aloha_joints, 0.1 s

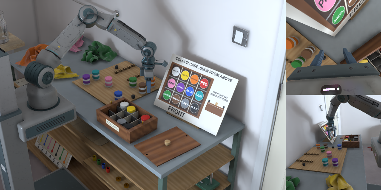R joints -11 54 -52 92 47 59 -17, 580 -209 894, -1 0 -100, -62 -78 1, 62. Torso joints 522. Base. Camera -776 -1735 2108, 56 64 -53, 76 -65 0
[-0.191, 0.941, -0.900, 1.598, 0.826, 1.030, -0.291, 0.56, 0.522, 0.000, 0.000, 0.000]

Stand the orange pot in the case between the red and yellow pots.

[-0.242, 0.990, -0.895, 1.486, 0.829, 1.081, -0.191, 0.56, 0.522, 0.000, 0.000, 0.000]
